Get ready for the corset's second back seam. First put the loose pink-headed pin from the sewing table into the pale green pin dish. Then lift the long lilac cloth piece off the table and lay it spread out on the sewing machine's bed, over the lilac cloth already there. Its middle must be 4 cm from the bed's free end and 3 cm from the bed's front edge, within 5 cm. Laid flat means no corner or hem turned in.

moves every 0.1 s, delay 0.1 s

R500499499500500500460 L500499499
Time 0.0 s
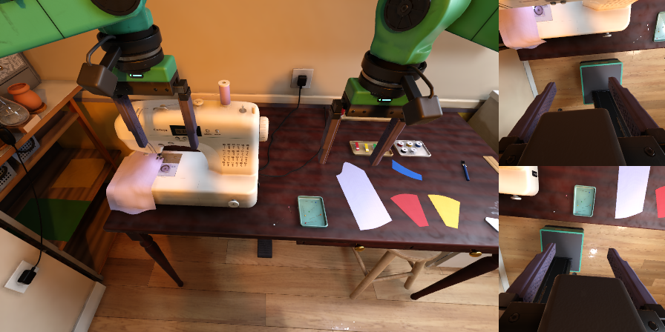C548 R543577319500600500600500493080e592528267 L464570324500600500600500494080e408524276

R495509505500498500460
R487523515500495500460
R482532522500493500460
R481535524501492500477
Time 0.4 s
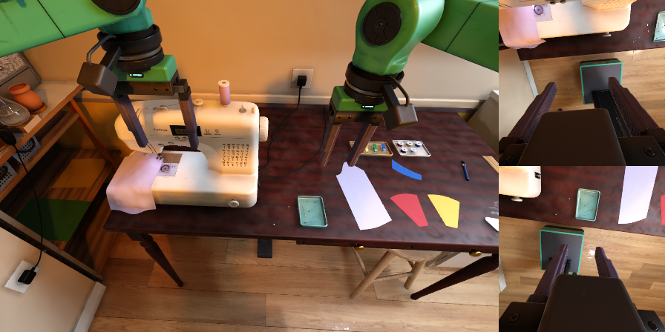C548 R539585325500600499600500500035e588530273 L464570324500600500600500494080e408524276

R481536523501492500500
R482536521501492500500
R485537517501492501500
R489538514501493501500e486514513
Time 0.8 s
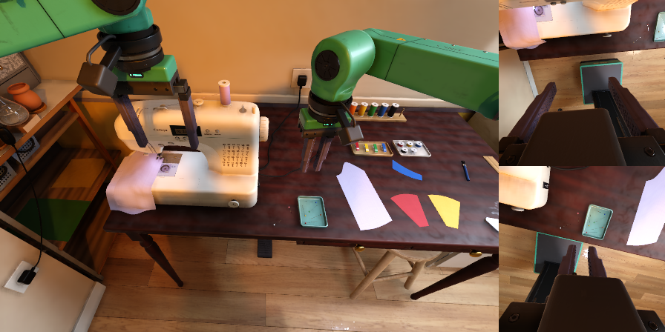C548 R531601335500600499599500512018e580536282 L464570324500600500600500494080e409524276

R492539511502493500500
R493539508502493500500
R496529504501495501500
R499513501
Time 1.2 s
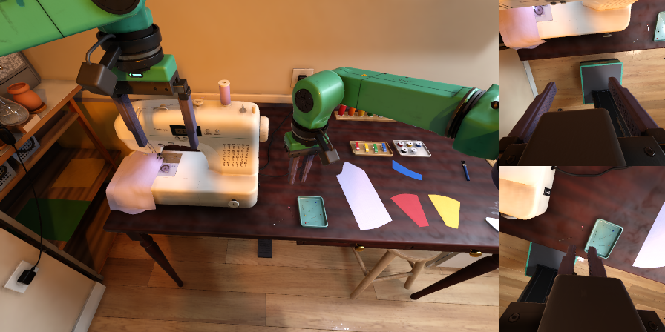C548 R528617338500600499598500521018e576542286 L464570324500600500600500494080e409524276

hold
hold
hold
hold
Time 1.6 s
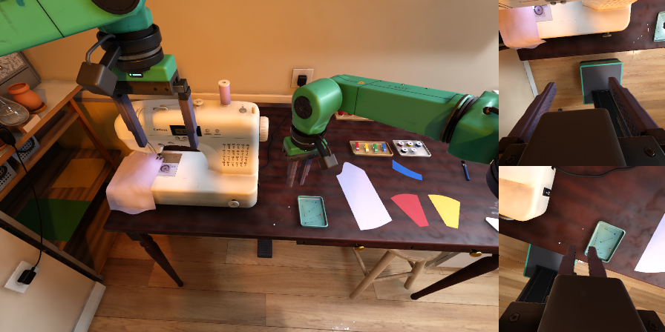C548 R528618339500600500598500521018e576543286 L464570324500600500600500494080e408524276

R500499499
R500498499
hold
hold
hold
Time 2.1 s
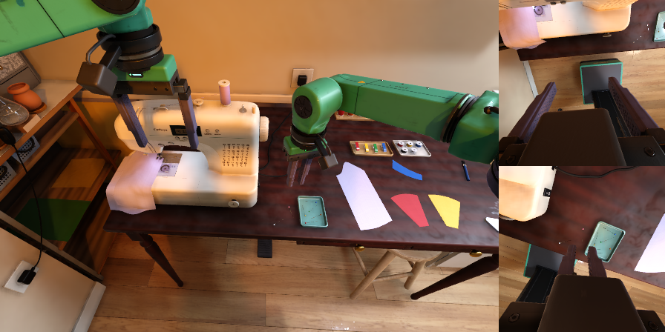C548 R528617339500600500598500521018e576543286 L464570324500600500600500494080e408524276

R500502499 L500502499
R500509499e498509501 L500509499e501509501
R500517499e498518501 L500517499e501518501
R500523499e499524501 L500523499e500523501
R501524499e499524501 L500525499e500523501
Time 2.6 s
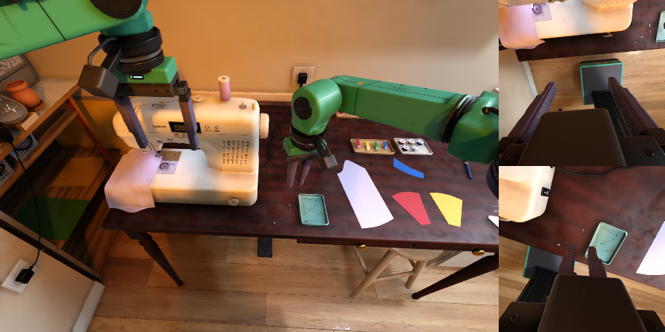C548 R528618339500600500598500521018e576544286 L464571324500600500600500494080e408526276

R501524499e499523501 L500524499e500523501
R500521498e499522501 L500520498e501522501
R500516498e499521501 L500516498e502520501
R500509499e499515500 L500510499e502515501
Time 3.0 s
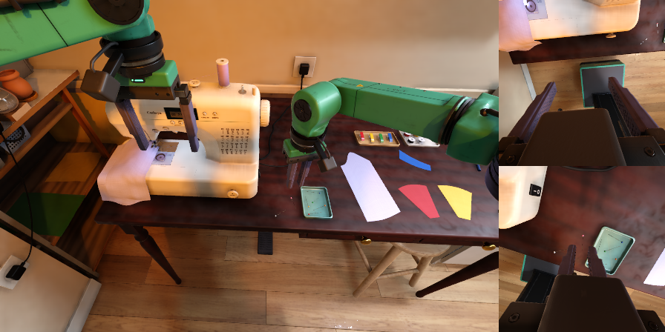C548 R528619338500600500598500521018e576544286 L463572324500600500600500494080e408526276

hold
hold
hold
hold
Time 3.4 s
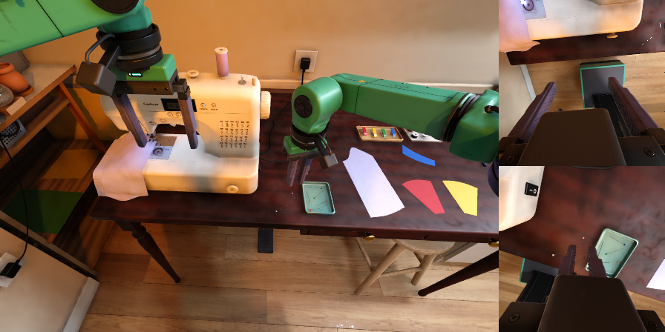C548 R528617339500600500598500521018e576542286 L463570324500600500600500494080e408524276

hold
R500513500500498500500
R500524500500497500500
R500525499500498500500
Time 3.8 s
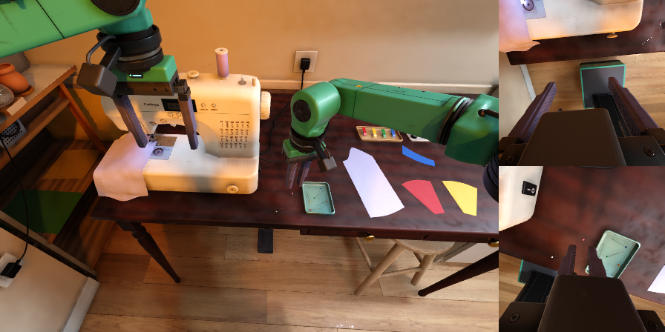C548 R528623339500600500597500523018e575545287 L463570324500600500600500494080e408524276

R500520499
R501516499501499500500
R501514499
R500508499500500500500
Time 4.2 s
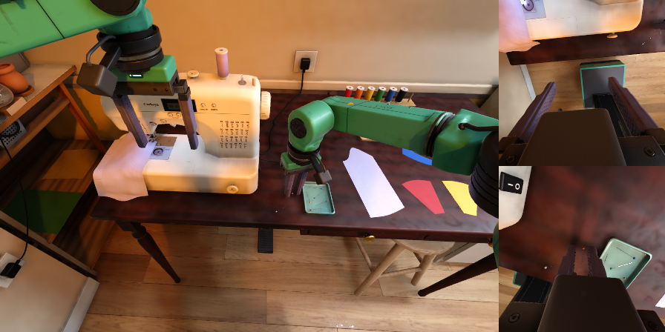C548 R528631339500600500597500525018e575549287 L463570324500600500600500494080e408524276

hold
hold
hold
R500502499500500500489
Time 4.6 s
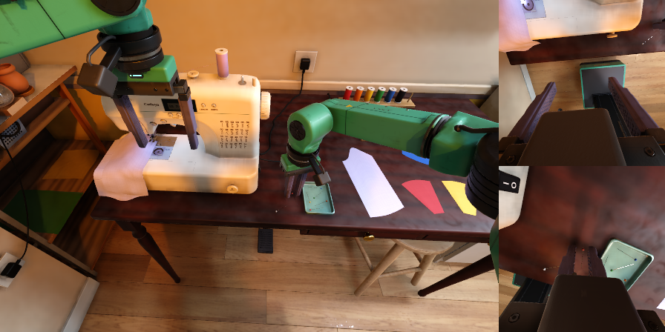C548 R528631339500600500597500525018e574549288 L463570325500600500600500494080e408524277

R500501499
hold
R500501499 L501499499
hold
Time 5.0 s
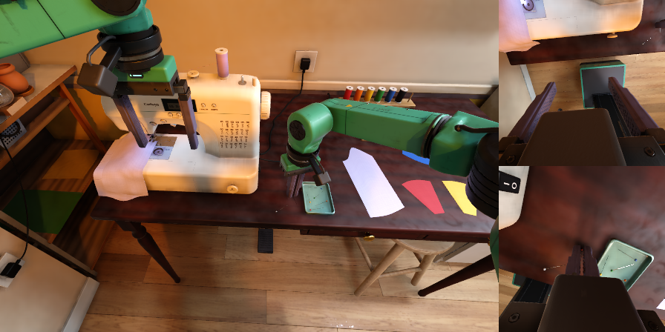C548 R528631339500600500597500525004e574549288 L464570324500600500600500494080e409524276

hold
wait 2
R500488499
R501477499500501500500
R506475499500504500500
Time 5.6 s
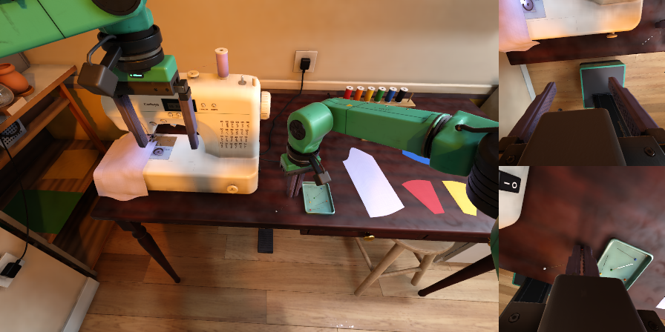C548 R528628339500600500597500525004e575547287 L464570324500600500600500494080e408524276

R513481498500508500500
R520489498500512500500
R525497498500515500500
R525501498500517500500
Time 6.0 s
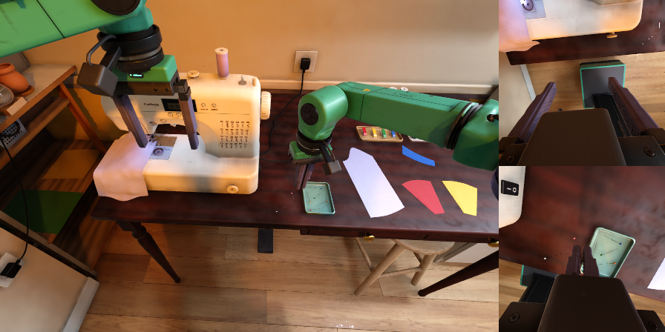C548 R535621339500600500599500511004e581544284 L464570324500600500600500494080e408524276

R522503498500516500500
R516507498500511500500
R511511498500506500500
R506514499
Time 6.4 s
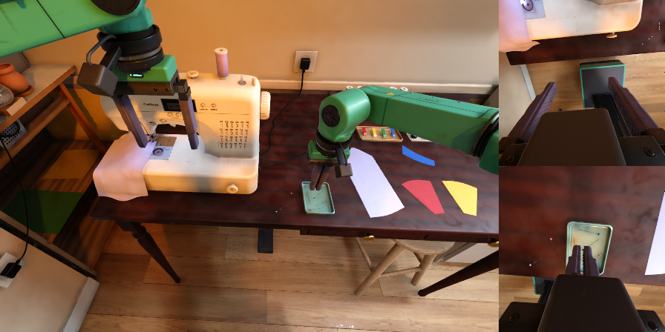C548 R543624338500600500600500491004e585546281 L464570324500600500600500494080e408524276

R502515499
R500510499
hold
hold
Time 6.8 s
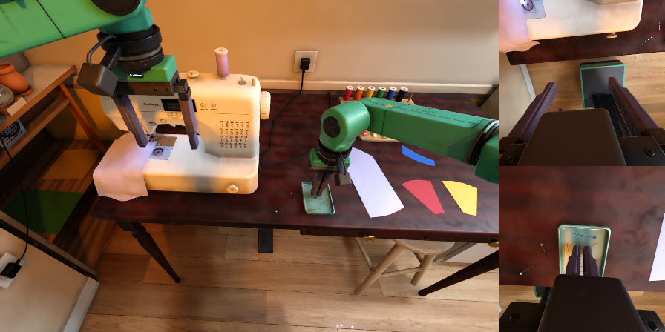C548 R544629338500600500599500490004e584548281 L464570324500600500600500494080e408524276

hold
R500486499500500500514e499493500
R499474499500499500500e499487499
R492474499500495500500
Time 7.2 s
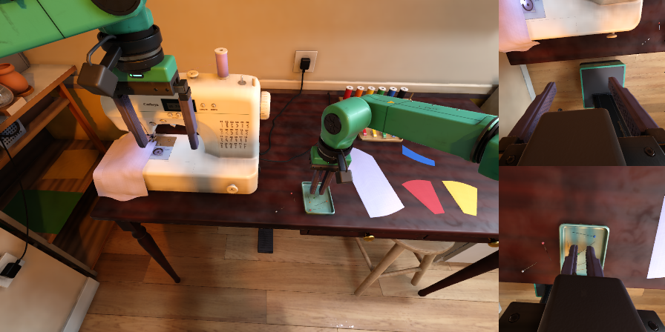C548 R544623338500600500600500491018e585545281 L464570324500600500600500494080e408524276

R485481499500491500500
R478489501500487500500
R473496501500484500500
R470499500500482500500
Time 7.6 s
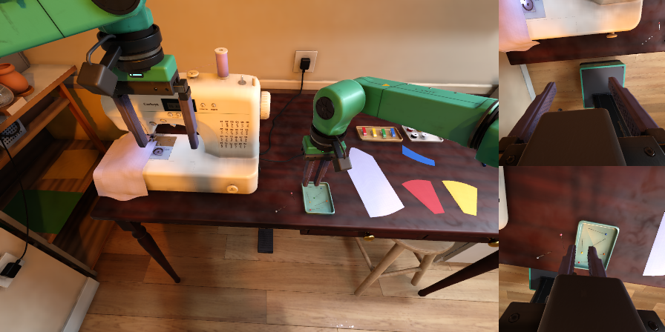C548 R535618339500600500600500509018e580543284 L464570324500600500600500494080e408524276

R473498500500483500500
R483498500500490500500
hold
hold
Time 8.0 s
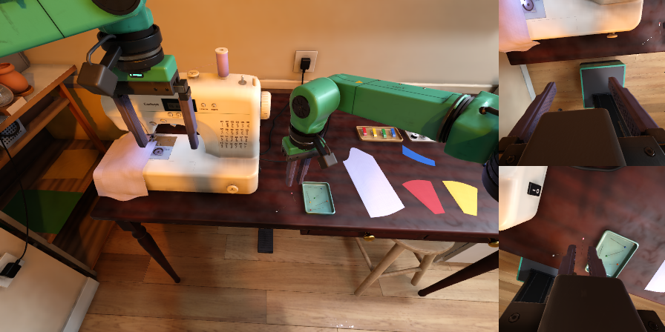C548 R528618339500600500597500525018e575543286 L464570324500600500600500494080e409524276

hold
hold
R500512499
R500523500
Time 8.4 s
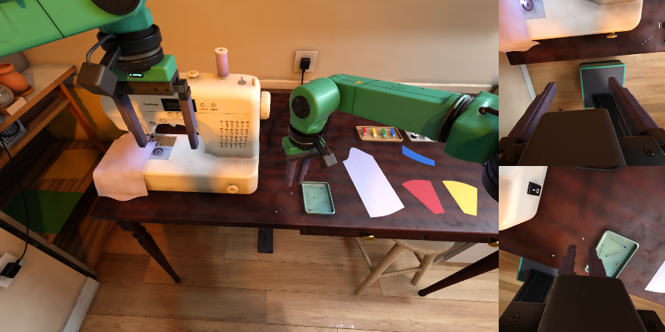C548 R528620339500600500597500525018e575544287 L464570324500600500600500494080e408524276

R501523500
R501519500
R500516499
R500513499
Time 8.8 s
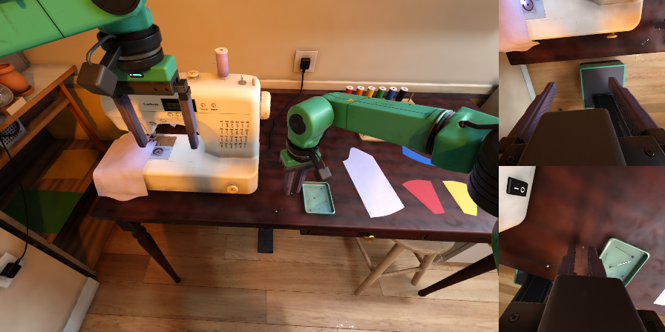C548 R528629339500600500597500525018e574549288 L464570324500600500600500494080e408524276

R500508499
hold
hold
hold
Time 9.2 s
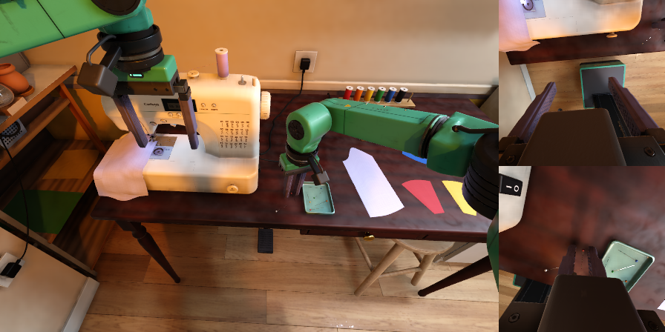C548 R528631340500600500597500525018e574549288 L464570324500600500600500494080e409524277

R500501499500500500482
hold
hold
R500499500500500500504
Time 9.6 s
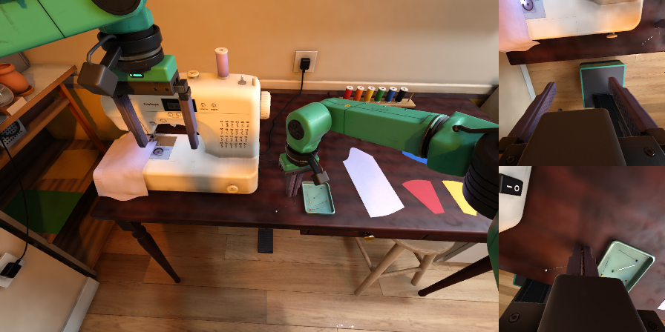C548 R528631339500600500597500525003e574549288 L464570324500600500600500494080e409524276

hold
hold
hold
hold
R500487499500500500497
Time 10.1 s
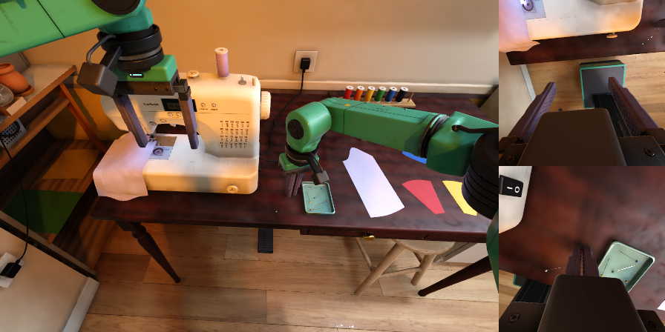C548 R528631339500600500597500525003e574549288 L464570324500600500600500494080e408524276

R501475499500501500500
R507475498500504500500
R514482498500508500500
R521491498500512500500
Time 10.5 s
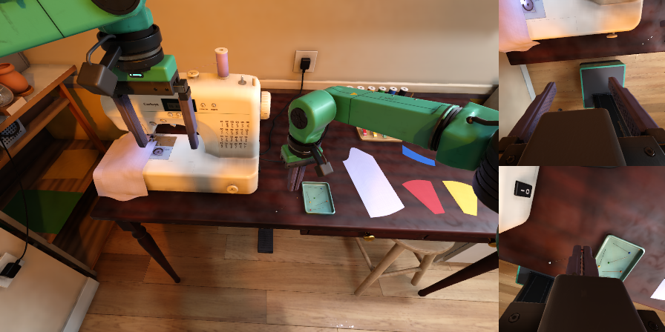C548 R530622339500600500598500520003e577545286 L464570324500600500600500494080e409524276

R526498498500515500500
R527502498500517500500
R524503498500516500500
R518507498500511500500
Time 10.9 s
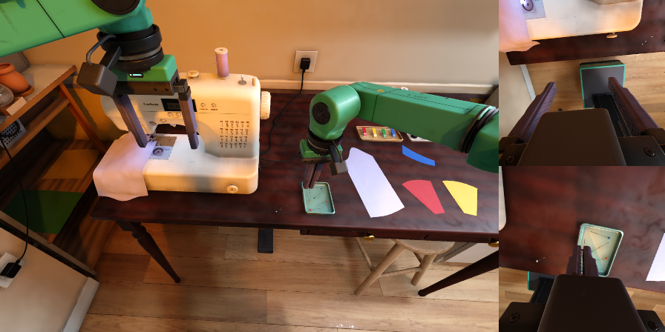C548 R540622339500600500600500498003e583545282 L464570324500600500600500494080e408524276

R511512498500506500500
R505515499
R502515499
R501509499
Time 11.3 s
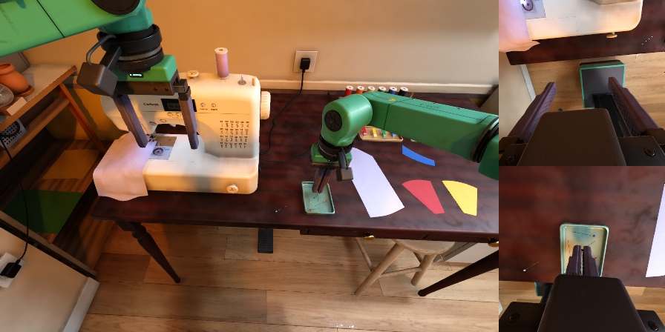C548 R544627338500600500599500490003e584548281 L464570324500600500600500494080e408524276

R500503499
hold
hold
R500499499500500500510
hold
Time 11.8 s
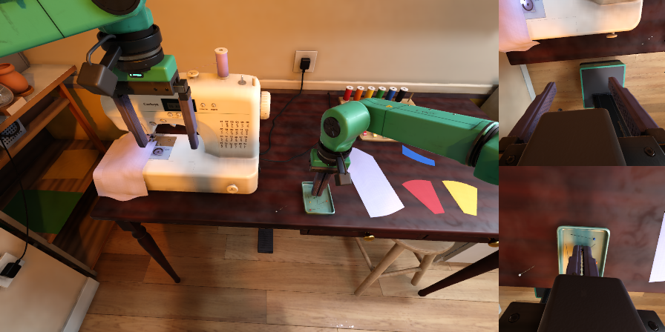C548 R544629338500600500599500490003e585548281 L464570324500600500600500494080e408524276

hold
hold
hold
hold
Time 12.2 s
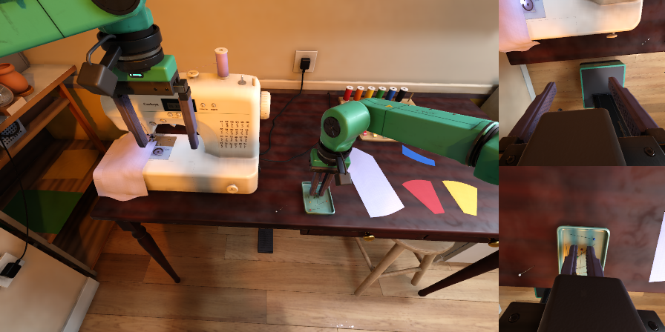C548 R545629338500600500599500490013e585548281 L464570324500600500600500494080e408524276

R500483500
R503467501501500500500
R513468507504500499500
R523477515508500499500e509490491
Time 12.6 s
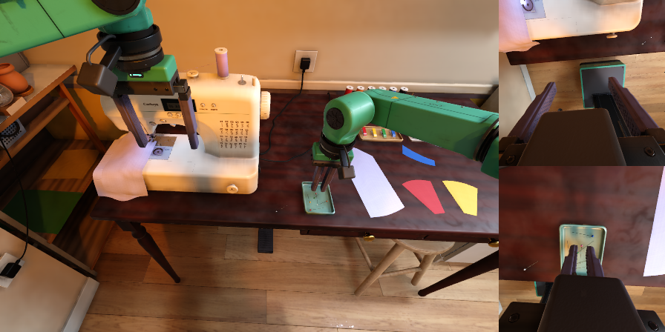C548 R546620339500600502599500490013e587544279 L464570324500600500600500494080e408524276

R533487523512500499500e512492488
R539494527514500499500e514498487
R540498527514500498500e514504487
R539500526514500498500
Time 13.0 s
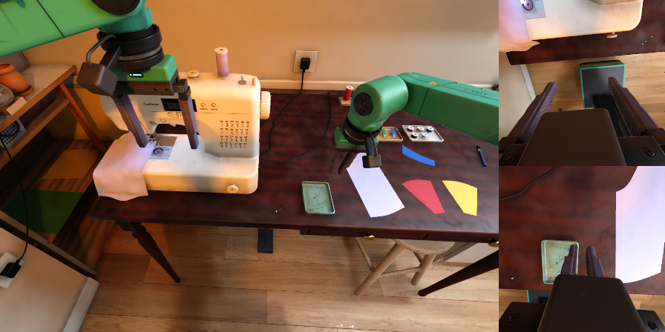C548 R561616349502598519599500490013e592543274 L464570324500600500600500494080e408524276

R538502525514500499500
R537503525514500499500
R537504525514500498500
R534505522513500498500
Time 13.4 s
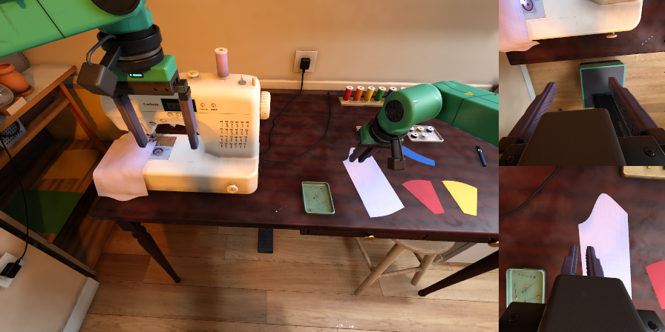C548 R577617360504592538599500490013e596547269 L464570324500600500600500494080e408524276

R521503513508501499500
hold
R499498500501500500500
hold
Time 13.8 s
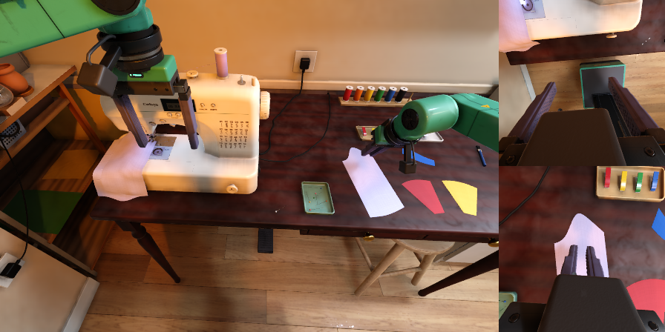C548 R585618365505588547599500489013e597549268 L464570324500600500600500494080e408524276

R499499499
hold
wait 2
R498499499
hold
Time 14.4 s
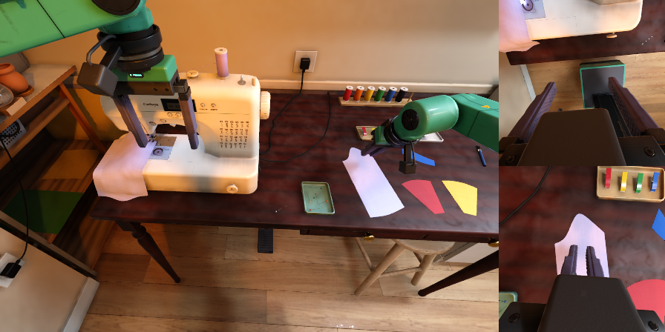C548 R585618365505588547599500489013e597549268 L464570324500600500600500494080e408524276

hold
hold
R500507498500500500522
R500515498
R500518499
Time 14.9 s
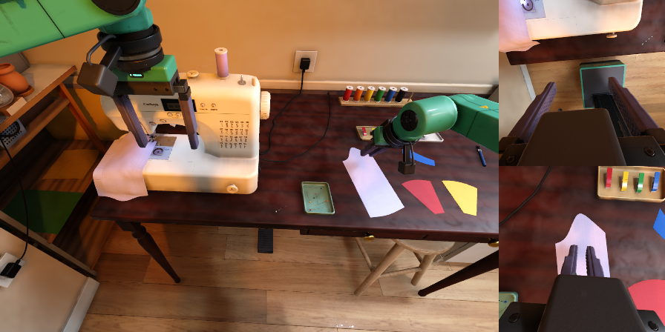C548 R585621365505588547599500489030e597550269 L464570324500600500600500494080e408524276

R500518499
R500517499
R500515498
R500509498
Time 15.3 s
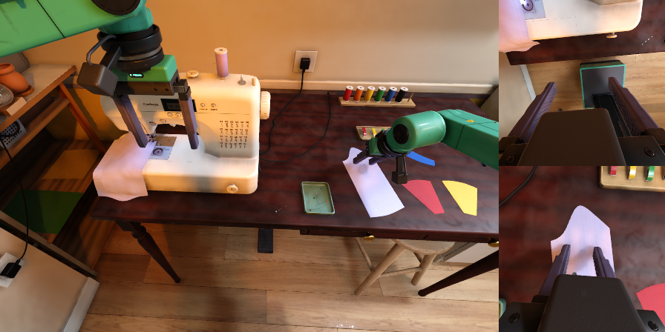C548 R585629365505588547599500489035e596553270 L464570324500600500600500494080e408524276

hold
hold
hold
R500502499500500500492
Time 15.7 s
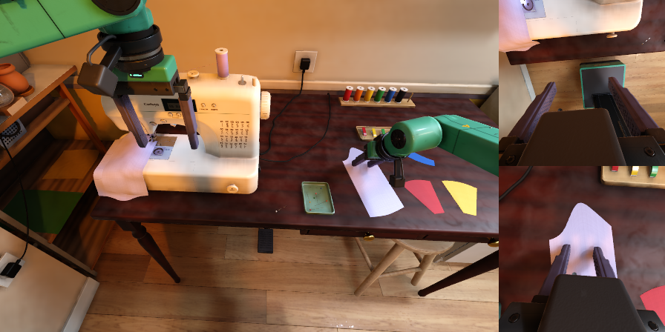C548 R585629365505588547599500489035e597553270 L464570324500600500600500494080e408524277

hold
hold
R500501498499500500492
hold
